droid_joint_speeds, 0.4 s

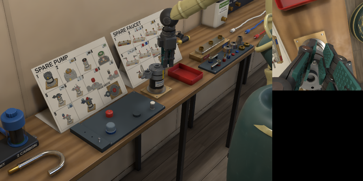R joints 167 18 -3 114 -22 -54 144, 621 -360 1018, 0 0 -100, -67 74 0, 16. Torso joints 484. Camera 28 1120 1910, 38 -74 -55, -89 -46 0

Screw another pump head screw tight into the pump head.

[-0.04, 0.15, 0.10, -0.06, -0.19, -0.07, -0.39, 0.89, 0.000]
